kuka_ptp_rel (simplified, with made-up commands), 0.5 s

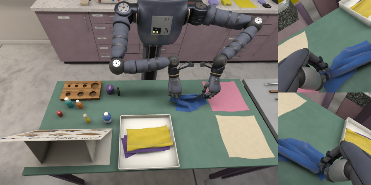R joints 64 11 -88 108 30 -89 99, 450 93 71, -5 19 -98, 100 -1 -5, 0, tips 13 46 122, 23 53 126, 4 56 126, -13 47 121, -28 49 109. L joints 84 75 -110 126 43 -45 74, 451 263 72, -5 -19 -98, -100 1 5, 0, tips 18 -45 122, 23 -58 126, 4 -57 125, -12 -51 122, -28 -53 109. Torso joints 741. Base. Camera 978 -198 826, -59 6 -80, 6 100 3

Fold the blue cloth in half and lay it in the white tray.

R: PTP_REL {A1 -3.97, A2 -0.14, A3 -3.32, A4 1.35, A5 -5.04, A6 -0.11, A7 2.99}
L: PTP_REL {A1 -6.19, A2 1.01, A3 -1.18, A4 1.57, A5 -10.29, A6 1.89, A7 6.35}
